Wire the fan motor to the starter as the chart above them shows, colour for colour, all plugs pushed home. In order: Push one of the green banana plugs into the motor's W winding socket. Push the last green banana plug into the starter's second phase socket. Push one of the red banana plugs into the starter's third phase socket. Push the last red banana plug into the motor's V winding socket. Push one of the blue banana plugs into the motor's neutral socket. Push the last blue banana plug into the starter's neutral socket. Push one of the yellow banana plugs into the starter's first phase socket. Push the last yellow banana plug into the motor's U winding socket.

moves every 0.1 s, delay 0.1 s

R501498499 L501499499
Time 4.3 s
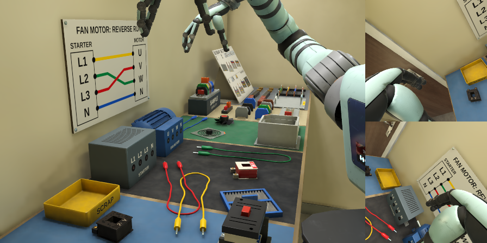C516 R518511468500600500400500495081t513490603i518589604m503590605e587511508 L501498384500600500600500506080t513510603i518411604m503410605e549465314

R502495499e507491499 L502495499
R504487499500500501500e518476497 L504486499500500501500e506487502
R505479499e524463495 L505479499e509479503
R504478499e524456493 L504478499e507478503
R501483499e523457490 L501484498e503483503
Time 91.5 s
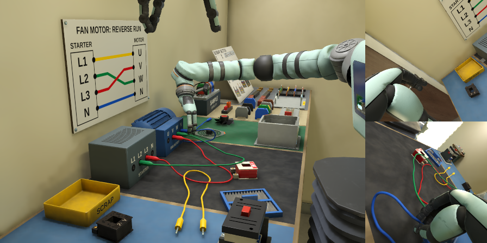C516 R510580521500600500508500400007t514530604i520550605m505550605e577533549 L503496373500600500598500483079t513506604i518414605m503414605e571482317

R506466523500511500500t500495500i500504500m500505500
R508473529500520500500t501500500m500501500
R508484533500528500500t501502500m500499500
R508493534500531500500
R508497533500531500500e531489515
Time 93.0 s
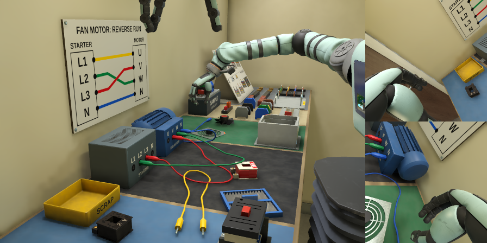C516 R522568573500600500400500492023t513522605i520557605m506557605e616511565 L504496373500600500598500483079t513506604i518414605m503414605e571482316

R507504532500531500500
R507508531500531500500
R508513533501528500500
R507517532501522500500
R506517526501513500500
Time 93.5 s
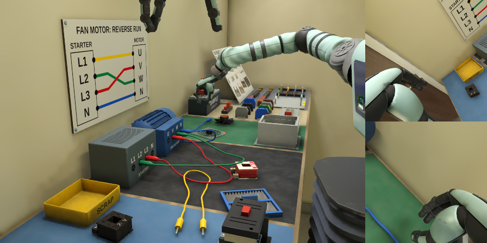C516 R525572590500600500409500542023t513522605i520557605m506557605e617510565 L504496373500600500598500483079t513506604i518414605m503414605e571482316

R505515518501505500500
R503508509500502500500
hold
R501498499
hold
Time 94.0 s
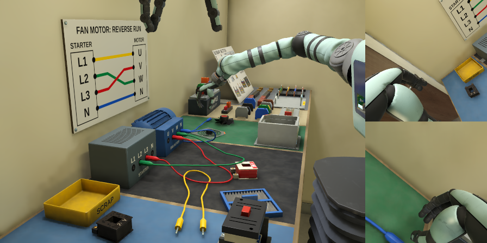C516 R527579598500600500415500553023t513522605i520557605m506557605e615514565 L504496373500600500598500483079t513506604i518414605m503414605e571482316

hold
hold
R504504494500498500500t500501500i500501500
R508511489500496500500t500506499i500499500m500498499
R508517488500495500500t500502500m500498500
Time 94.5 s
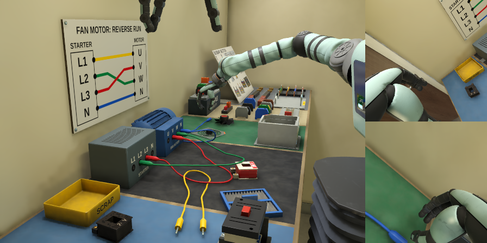C516 R528581597500600500414500552022t513523605i520557605m506557605e616514565 L504496373500600500598500483079t513506604i518414605m503414605e571482316

R506520490500495500500t500503499i500499500
R504520494t501507498i500497499m499497499
R502517498500499500500t500499500i500501500m499500500
R501509499i500499501
Rt499495501m500501501
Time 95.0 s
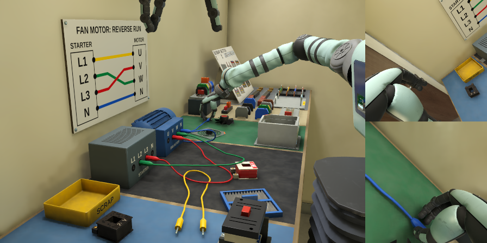C516 R530591594500600500411500546015t513527604i520556605m505554605e616517566 L504496373500600500598500483079t513506604i518414605m503414605e571482316

hold
Rt500501501i500497500m501498501
Rt500504500i500493499m500495500
Rt500505500m500494499
Rt500506500i500494500m500494500
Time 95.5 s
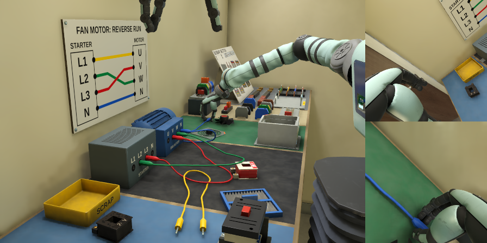C516 R530591593500600500412500547014t513526605i520551605m505552606e616517566 L504496373500600500598500483079t513506604i518414605m503414605e571482316

Ri500496500m500495500
Rt501503499i500500499m500499499
R501500500t501508497i499498498m500497497
Rt501513495i499495498m500495497
Rt501515495
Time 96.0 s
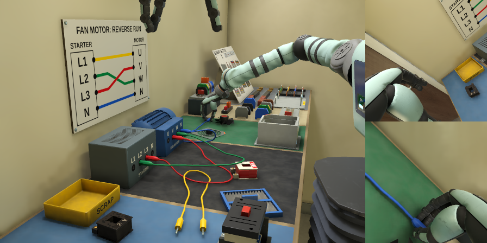C516 R530591593500600500411500546009t513528604i520549605m506549605e616517566 L504496373500600500598500483079t513506604i518414605m503414605e571482316

Rt501513496m499494498
Ri499494498
hold
hold
R501492494
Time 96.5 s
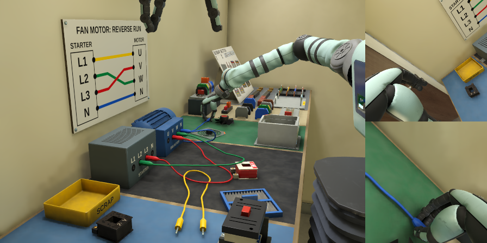C516 R530591593500600500411500547008t513529604i520549605m505549605e616517566 L504496373500600500598500483079t513506604i518414605m503414605e571482316

R501483488
R501472481500499500500
R501463474500497500500
R501458470500494500500
R501457469500490500500
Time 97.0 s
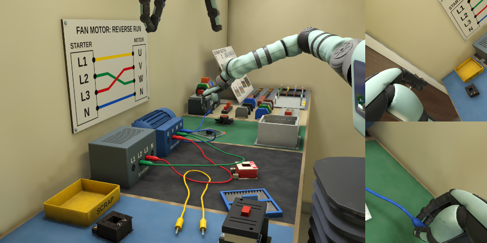C516 R530578584500600500410500544008t513529604i520549605m505549605e620511565 L504496373500600500598500483079t513506604i518414605m503414605e571482316

R501457469500487500500
R501457468499484500500
R501457468499483500500
R500458467500482500500
R498462462500482500500
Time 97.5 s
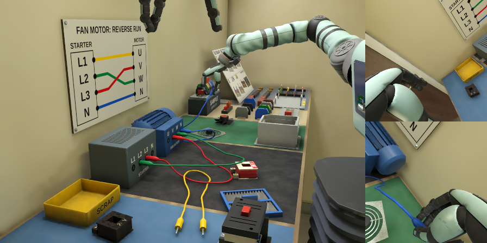C516 R530554565500600501401500515008t513529604i520549605m505549605e626500563 L504496373500600500598500483079t513506604i518414605m503414605e571482316

R495469458499482500500
R491479454499482500500
R489488451499482500500e478507501
R488495450499483500500
R487498449500483500500
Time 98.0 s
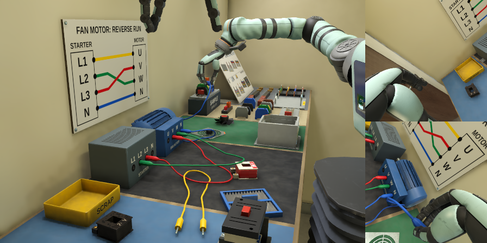C516 R524545540500600500402500481008t513529604i520549605m505549605e618502564 L504496373500600500598500483079t513506604i518414605m503414605e571482317

R487499450500483500500
R487500450499482500500
R487500450499482500500
R487500450500483500500
R487499450500483500500
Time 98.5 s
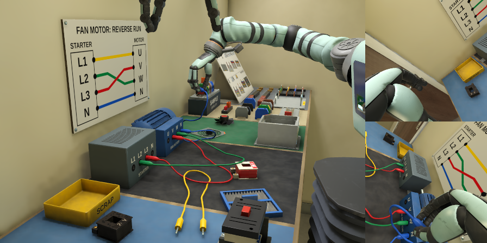C516 R516545512500600501413501450008t513529604i520549605m505549605e598510561 L504496373500600500598500483079t513506604i518414605m503414605e571482317

R487499451499483501500
R487500451499483501500
R487501450499483500500
R487502451500483500500
R487505452500483501500
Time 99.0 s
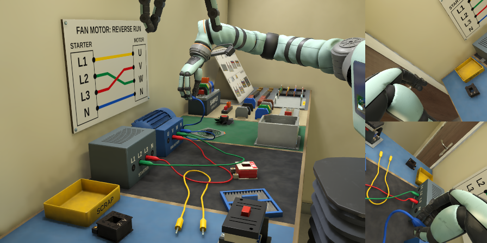C516 R507546485501600500435501424008t513529604i520549605m505549605e576516549 L504496373500600500598500483079t513506604i518414605m503414605e571482316

R487515457499483501500
R487527464499483501500
R489538476500485500500
R491545487500488500500
R492546493499492501500e493528486
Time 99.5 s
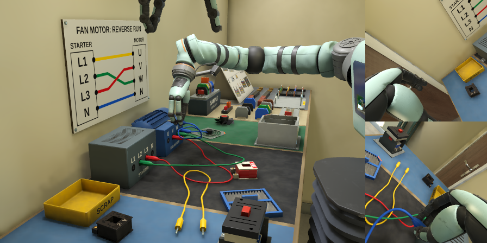C516 R500561468501600500458501409008t513529604i520549605m505549605e564525537 L503496372500600500598500483079t513506604i518414605m503414605e571482316

R493544495499495501500
R495535496500497501500
R497524497
R499512499
Rt500512496i499493497
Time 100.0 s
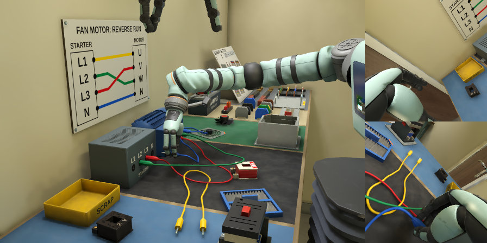C516 R497580466500600500465500406008t513529604i520549605m505549605e562538531 L503496372500600500598500483079t513506604i518414605m503414605e571482316

hold
hold
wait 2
R501498501
hold
hold
